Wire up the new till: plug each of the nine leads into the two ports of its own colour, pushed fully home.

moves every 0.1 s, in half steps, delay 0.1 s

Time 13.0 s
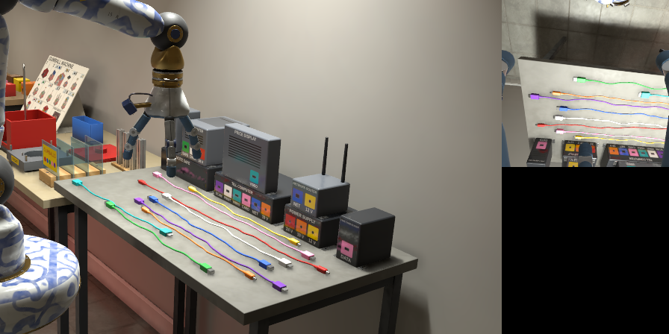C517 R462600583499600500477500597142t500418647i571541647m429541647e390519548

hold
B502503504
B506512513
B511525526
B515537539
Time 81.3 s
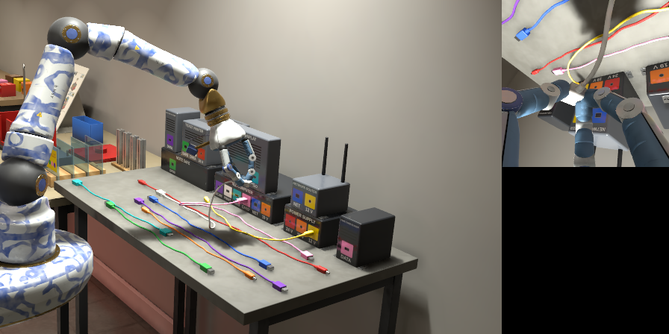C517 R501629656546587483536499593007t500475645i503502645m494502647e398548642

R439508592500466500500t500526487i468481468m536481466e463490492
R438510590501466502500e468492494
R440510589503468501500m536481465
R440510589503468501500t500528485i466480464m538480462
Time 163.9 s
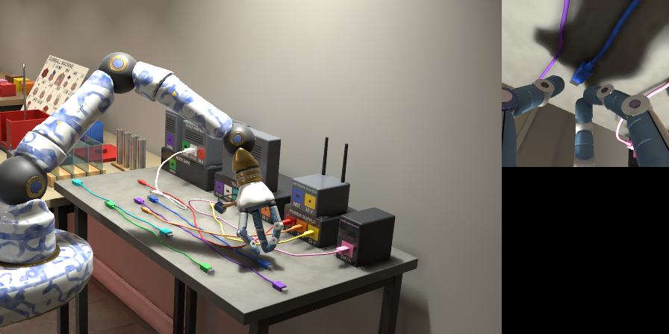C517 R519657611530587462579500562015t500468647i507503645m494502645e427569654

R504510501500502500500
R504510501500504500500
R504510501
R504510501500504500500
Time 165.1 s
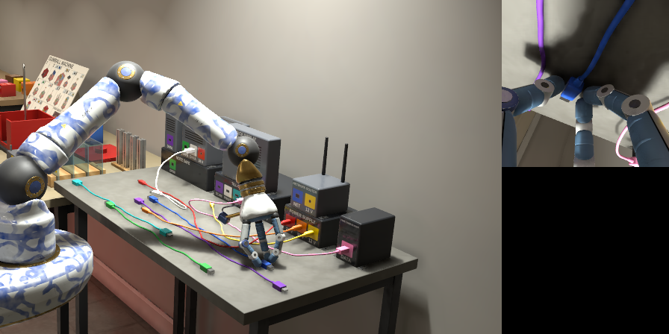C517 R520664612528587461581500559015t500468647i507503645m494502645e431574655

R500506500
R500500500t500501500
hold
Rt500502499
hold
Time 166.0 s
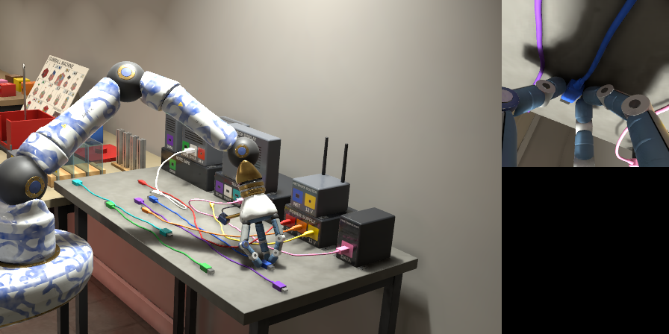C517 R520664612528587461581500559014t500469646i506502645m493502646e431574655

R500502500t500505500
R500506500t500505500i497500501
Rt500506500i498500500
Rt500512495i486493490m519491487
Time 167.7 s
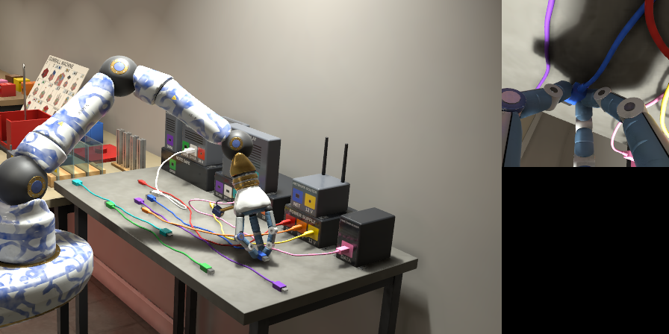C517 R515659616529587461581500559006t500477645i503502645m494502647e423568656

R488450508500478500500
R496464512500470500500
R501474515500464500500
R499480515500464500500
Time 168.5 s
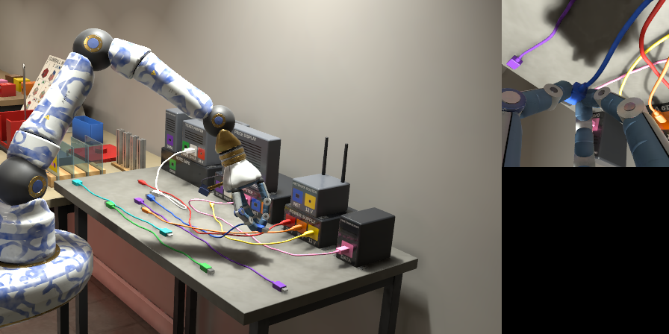C517 R513645623543588479546499589006t500477645i503502645m494502647e413552641

R495488521502464499500t500528484i467480465m539480460
R497490520500466500500t500531481i464479459m542478454
R497490520500466500500m541478454
R497488520502464499500t500526486i468482468m537480464
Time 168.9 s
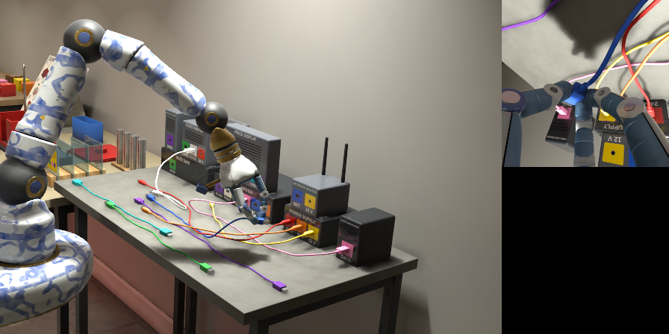C517 R512643628547588491521499598006t500477645i503502645m494502647e411548632

R497488520502464499500
R499490522502464499500t500530483i465480462m540479457
R503492520502464499500t500526486i468481468m537480463
R504492518502464499500
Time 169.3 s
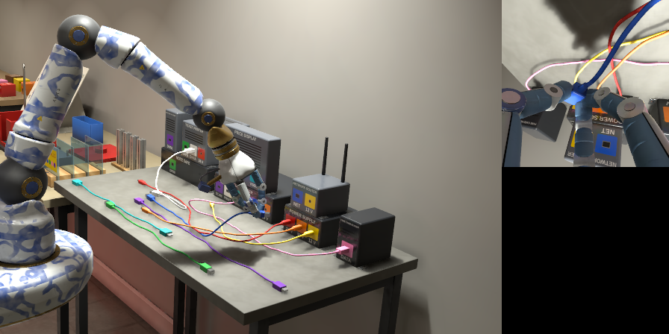C517 R512641633548588505494498600006t500477645i503502645m494502647e410546624

R507490519502464499500
R509492518500464500500
R513492519500464500500
R515494518502464499500
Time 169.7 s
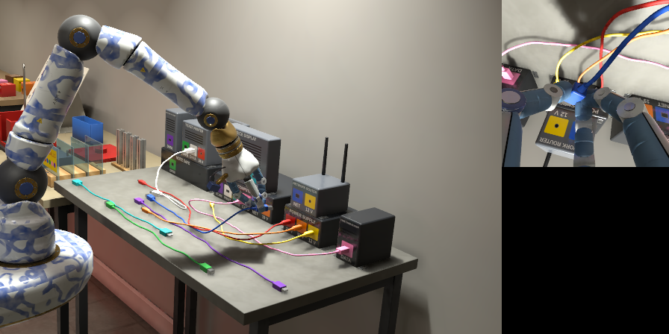C517 R513640637544588518467497594006t500477645i503502645m494502647e413546619

R518494521502464499500
R523496524500464500500
R531498527500470500500
R538500529503478501500
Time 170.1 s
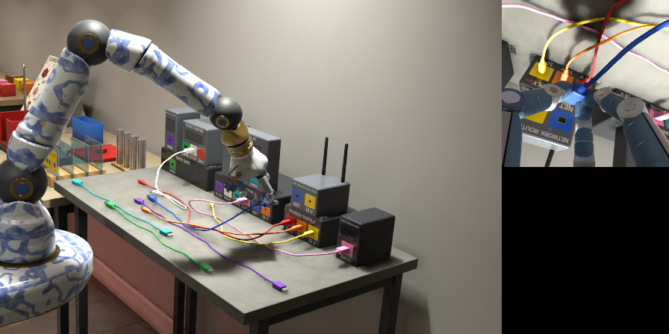C517 R518639642538588529444497583006t500477645i503502645m494502647e421549618

R535500528502488499500e535522515
R530502524
R515500514500500500500
R505500502
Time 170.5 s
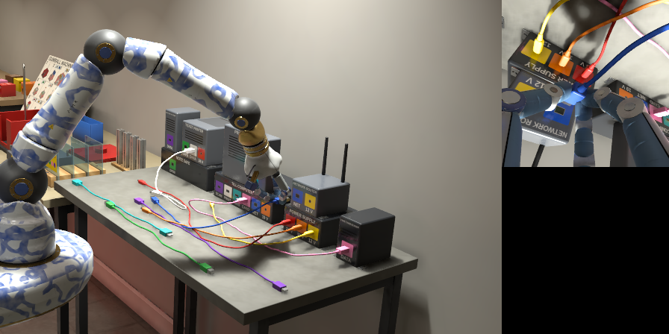C517 R525639648535588533437496578006t500477645i503502645m494502647e427553620

hold
hold
hold
R503498503499498498500
R506498506501498496500
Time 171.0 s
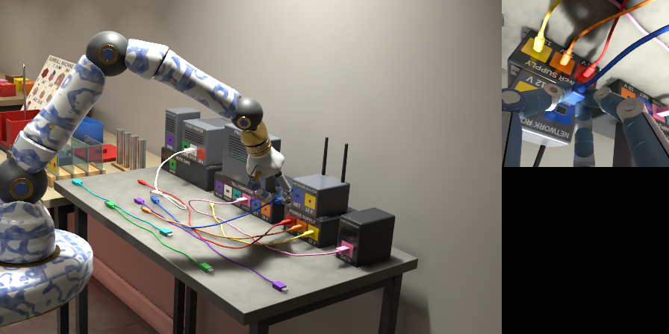C517 R525639648535588533437496578006t500477645i503502645m494502647e427553620

R507498508501498496500
R505498507501498496500
R506498506501496496500
R506498506
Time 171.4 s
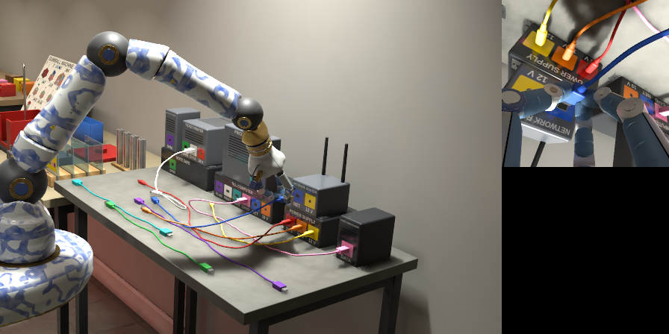C517 R526639650538586534436498577006t500477645i503502645m494502647e427553620

R506500506499498496500
R506500506501498496500
R506498506
R508498506
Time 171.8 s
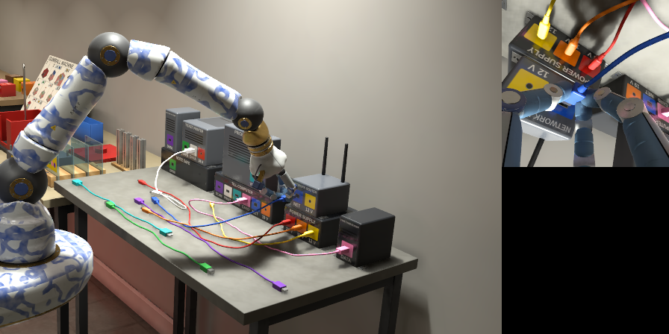C517 R528639651539585535434499575006t500477645i503502645m494502647e428554621

R509500507
R509502507
R508502506
R506500506
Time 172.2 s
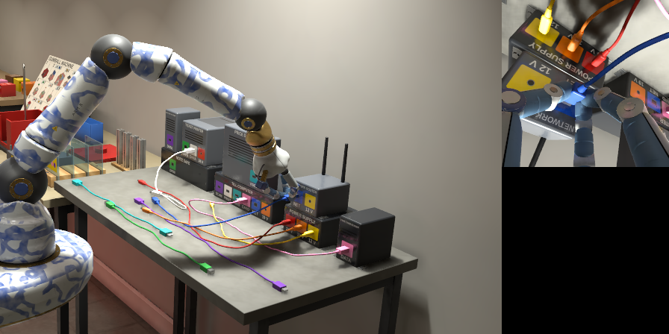C517 R530639653539585535434499575006t500477645i503502645m494502647e429555621

R509498507
R511498507t500530483i465480462m540479457
R511500507t500533479i462478455m543477450
R512500509t500536476i460477449m545476443
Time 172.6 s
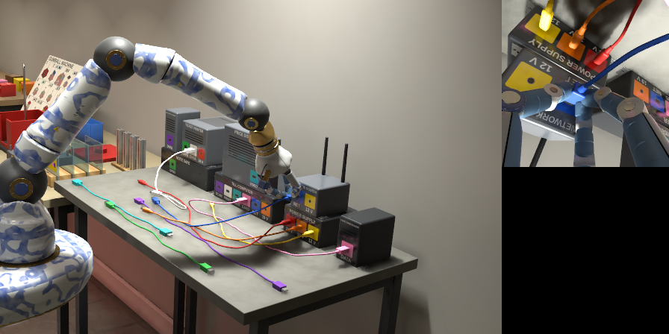C517 R531639654539585535434499575006t500477645i503502645m494502647e431556622

R500500500500500500500
hold
R499500498
hold
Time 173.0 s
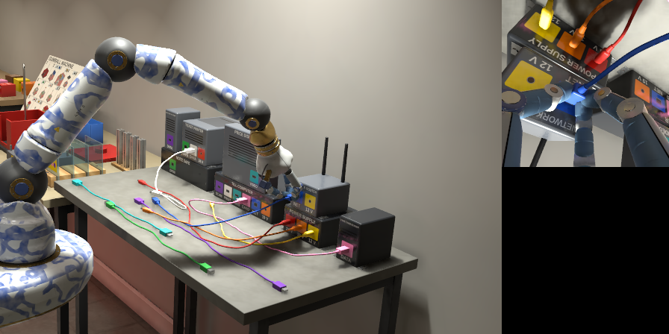C517 R531639654539585535434499575005t500478645i502502645m494502647e431556622

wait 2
R503498503t500535477i461477451m544476445
R506500506t500530483i465479461m541478456
R510500509t500527485i467480466m539480461
R512500511t500531482i464479459m541478454
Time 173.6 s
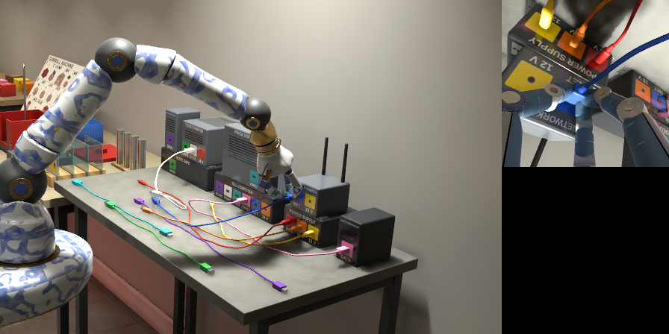C517 R532639655539586535434499575006t500478645i503502645m494502647e431557622

R512502511t500534478i461477452m543477447
R512502509t500536476i460477449m544476443
hold
Rm544476444
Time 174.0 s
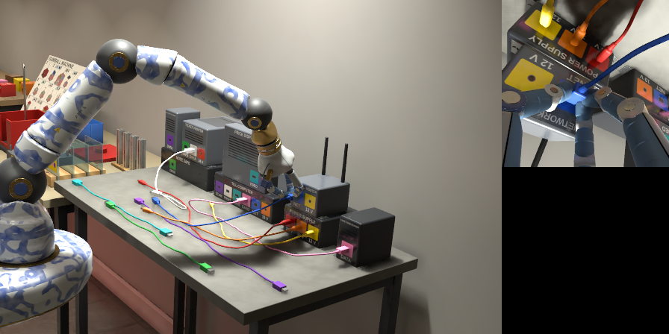C517 R532639655538586534435499576005t500478644i503502645m494502647e432557623

R503500503
R499500498499498498500
R499500498
R499500498
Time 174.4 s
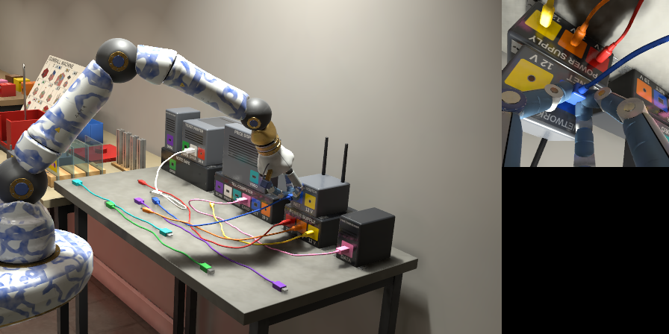C517 R532639655539585535434500575005t500478644i502502645m494502647e431557622

hold
Rt500531481i464478458m542478453
Rt500526486i468481467m538480462
Rt500525486i469481468m537480463
Rt500490500i501499499m507498494
Rt500482499i501500499m503500496
Rt500477499i501500499
Rt500486500
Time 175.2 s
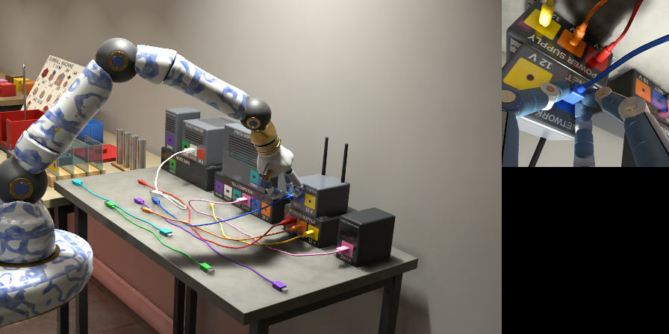C517 R532639655539585535434500575015t500467644i505503645m492503647e431557622

Rt500503501m507499496
Rt500511501m510497494
Rt500511501m508497495
Rt500505501m505498498
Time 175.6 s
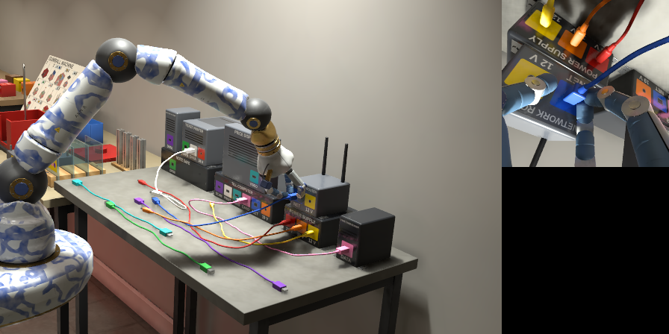C517 R532639655539585535434500575017t500465645i506504645m494504645e431557622

Rt500500502m503498499
hold
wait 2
R490486495
R480472490498496501500
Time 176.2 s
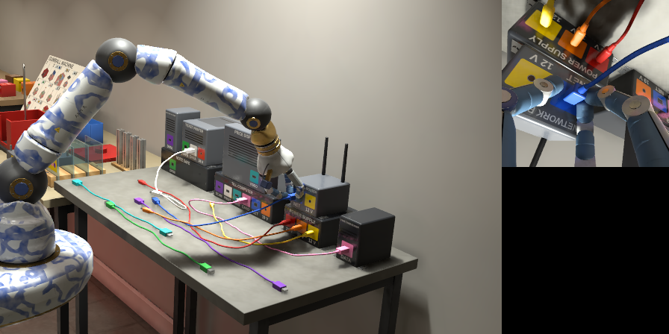C517 R532639655539585535434500575016t500467647i506504646m493504646e430556622

R469468496495486504500m503499498
R463474504494478506500
R460484512491472510500
R459496515489468510500
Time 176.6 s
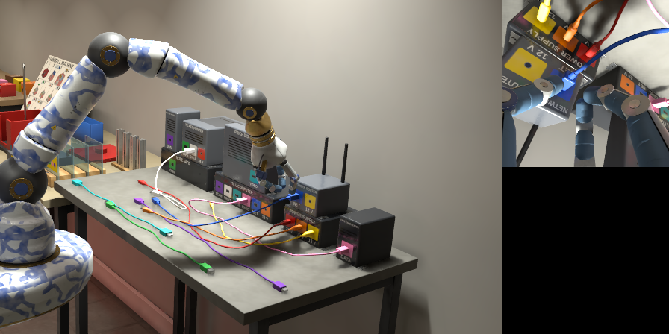C517 R525633654532588536426500567016t500467647i507503645m493503645e426553621

R459506517488466508500
R457508517488466508500
R455510518488466508500
R455514518486466507500
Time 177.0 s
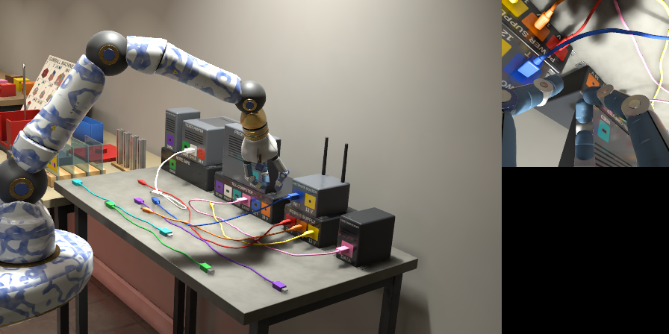C517 R515634658518592534411500546016t500467647i507503645m493503645e426553621

R455514518485466505500
R455514518487468505500
R455514518486468503500
R455514518486466503500
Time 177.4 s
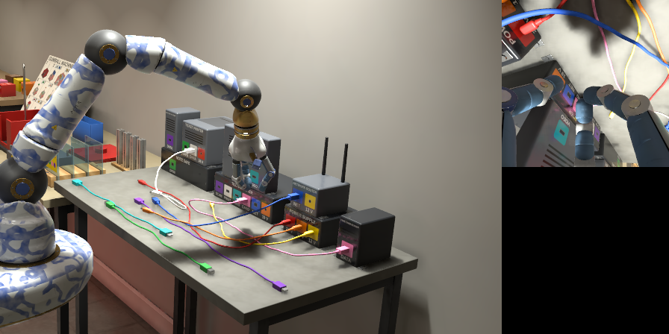C517 R505637662506596527402500522016t500467647i507503645m493503645e424552624

R455516518486466503500
R455516518485468501500
R455518518485468499500
R457524517485468499500
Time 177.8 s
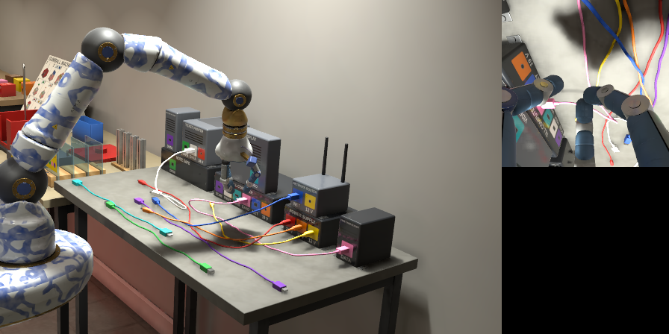C517 R495641665500599517400501497016t500467647i507503645m493503645e422551626

R469540513489476500500
R482554509494486500500
R491554503
R496540501500498500500
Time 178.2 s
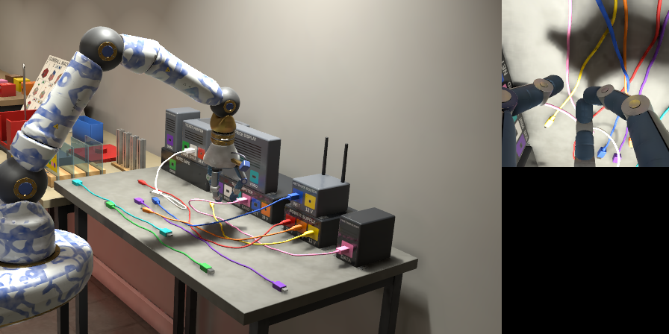C517 R488651668498599510402500481016t500467647i507503645m493503645e423553629

R500520500
hold
hold
hold
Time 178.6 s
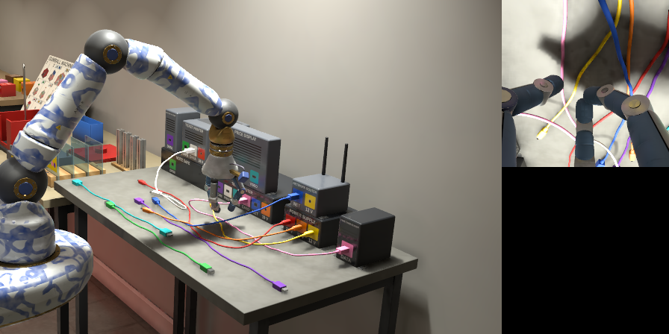C517 R488655668499599510402501481016t500467647i507503645m493503645e424553629

Rt500512500
hold
hold
hold
hold
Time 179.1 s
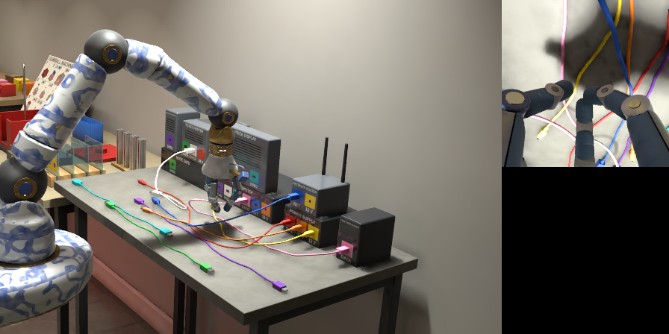C517 R488655668499599510402501481008t500479647i507503645m493503645e424553629

Rt500501500
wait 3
R501510502496498499500
R501522502494496500500
R501530502494494500500e518512502
R503532501493496498500e520512497
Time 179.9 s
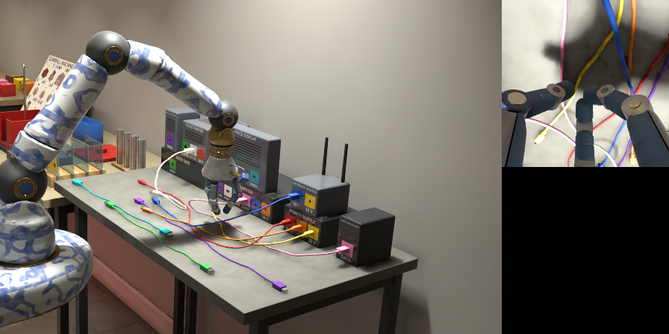C517 R488658668498600507402500479007t500479647i507503645m493503645e426555630

R503528501
R501520502
hold
hold
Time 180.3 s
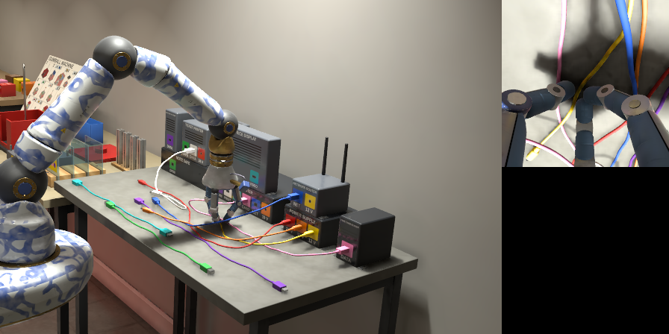C517 R488663668499600505403500478007t500479647i507503645m493503645e428557630

hold
R500502500
R500506500
R500506500e507502491
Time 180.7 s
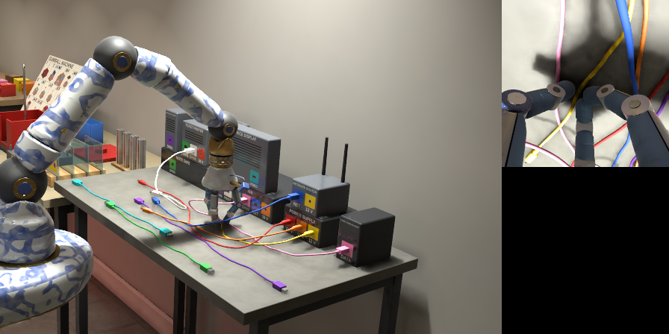C517 R488664668499600505403500478007t500479647i507503645m493503645e428557631

R500506500e509502488
hold
R500504500
R500506500
R500508500
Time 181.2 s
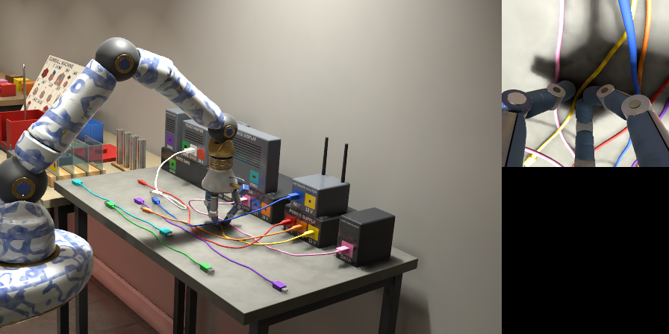C517 R489665668499600505403501478007t500480646i507503645m493503645e430557629

R500500500t500499500
hold
Rt500498500
hold
Rt500499501
Rt500500501
R499500498t500504500i497500501m502500501
Rt500505500
R498502501t500505500i497499501m503499501
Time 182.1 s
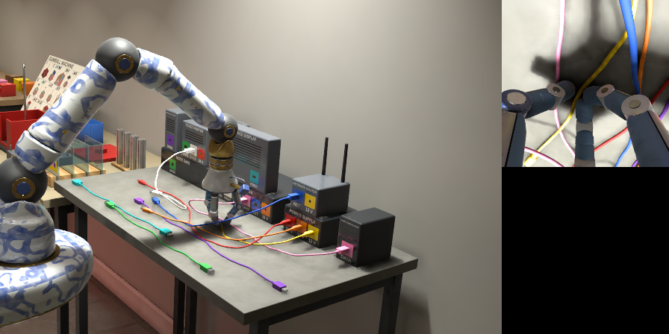C517 R489665668499600505403500478007t500481646i506503646m493503646e430557629

R498504501t500505500
Rt500505500i496499500m505499500
Rt500505500i494498499m506498499
Rt500506500m506498499
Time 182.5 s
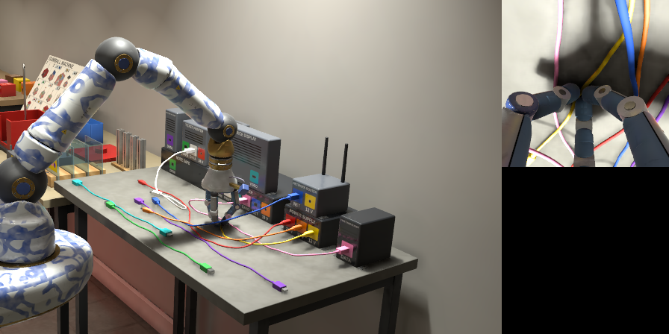C517 R488665668499600505402500478002t500486647i505502647m494502648e429557629

Rt500507499
Rt500506499i495499499
Rt500510495i487494493m513494493
R500506500t500517491i478489485m523489485
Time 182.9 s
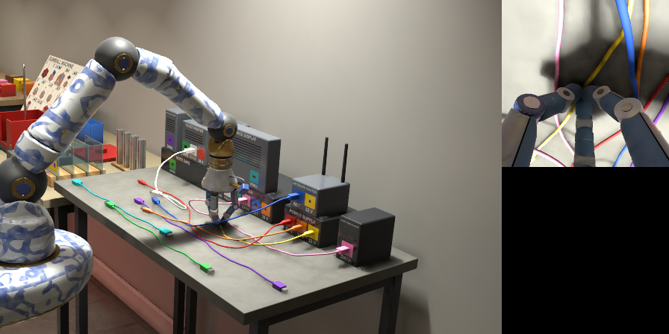C517 R488664668499600505402500478000t500488648i505502648m494502649e429557629

R499500498t500523486i471485477m530484477
R501492496
R501484491m529485477
R499482492
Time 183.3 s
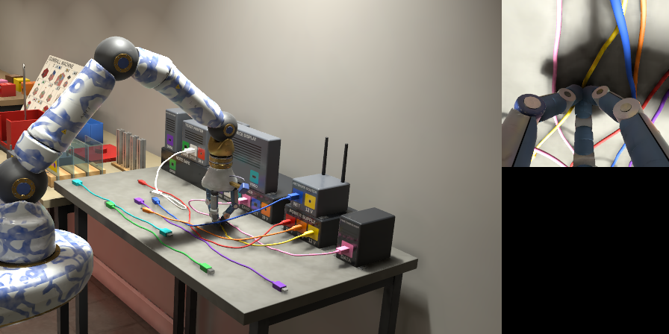C517 R488663667499600505403500478000t500489648i505501648m495501648e429556628

R501490496
hold
R500500500
hold
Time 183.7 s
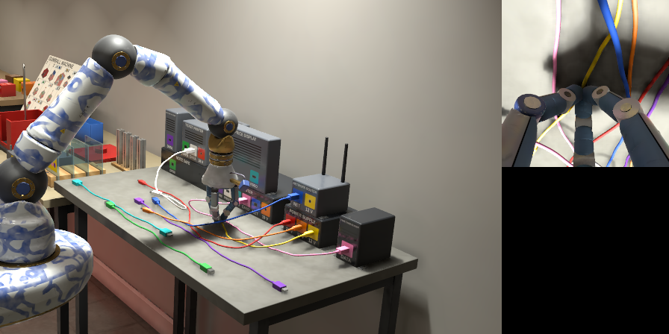C517 R488661666499600505402500478000t500489647i505501648m495501648e428556628

R499500503500498500500
R497498510
R493498517500498500500
R491498522500496500500
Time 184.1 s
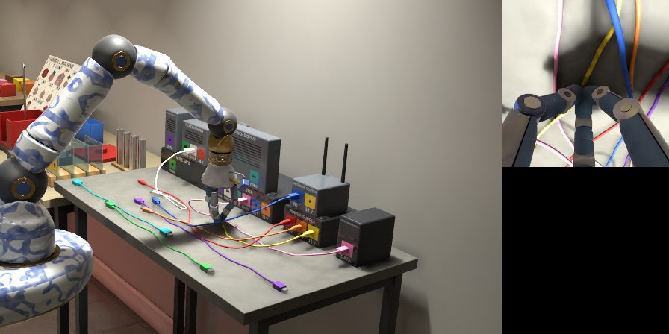C517 R488661668499600505403500477000t500489647i505501648m495501648e428556628

R492500524
R492502524502496499500
R490504520
R493506515501498502500
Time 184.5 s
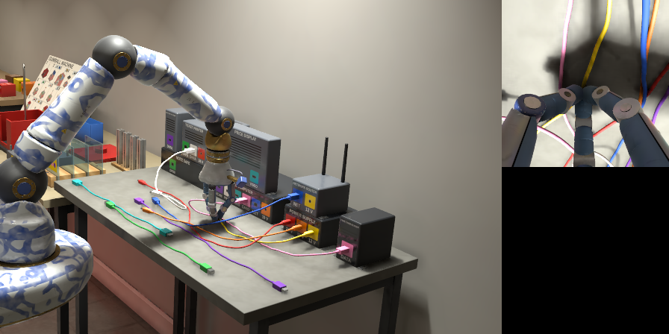C517 R486662673499600505403500474000t500489647i505501648m495501648e428556630

R497508510
hold
hold
hold
R500500500
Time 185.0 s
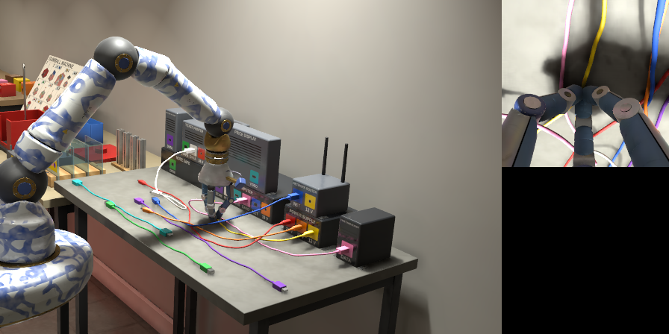C517 R485663675498600505404500474000t500489647i505501648m495501648e428557631

R500504500
R500506500
R500506500
R500504500
R500504500
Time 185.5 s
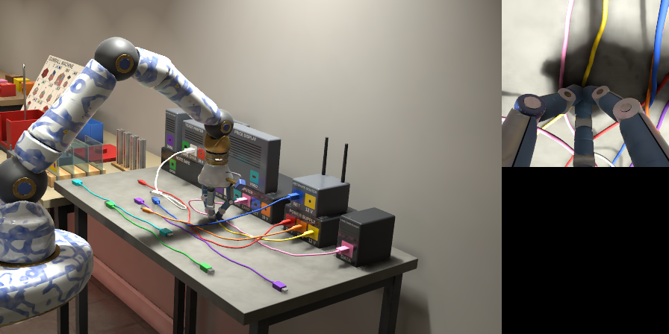C517 R485664675498600505404500474000t500489647i505501648m495501648e429558631

R500506500
R500506500
R500500500
hold
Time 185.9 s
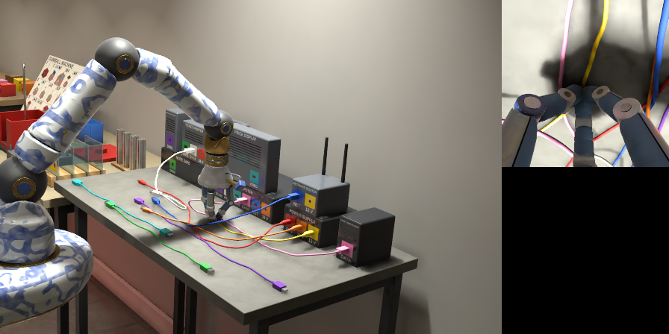C517 R485664675498600505404500474000t500489647i505501648m495500648e429558631

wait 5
R500502500
R499504498
R498504494
R495504487
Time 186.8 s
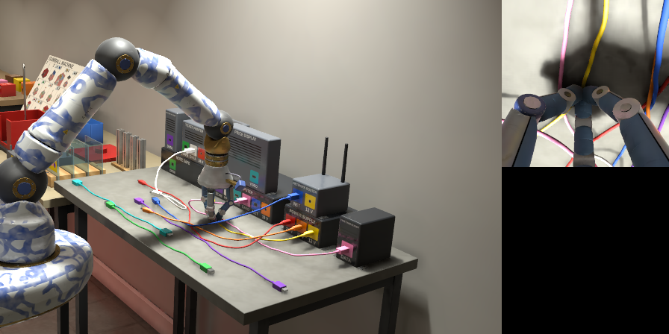C517 R485664674498600506404500473000t500489647i505501648m495500648e429557631

R491504480
R489504476
R488502472
R489504468
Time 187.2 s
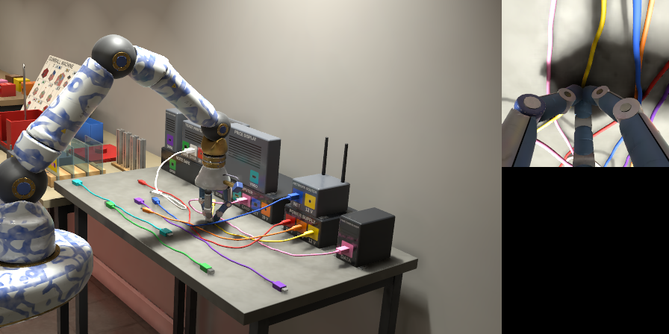C517 R483664670498600506404500474000t500489647i505501648m495500648e427555628

R489504468
R491504467
R496502465
R503502465
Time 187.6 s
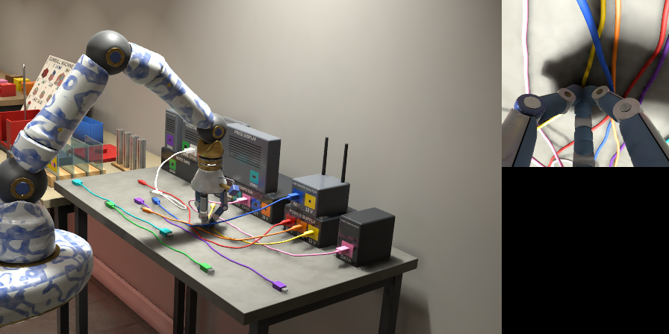C517 R482664663498600506404500474000t500489647i505501648m495500648e425553625

R508504469
R515504469
R520502472
R525502474
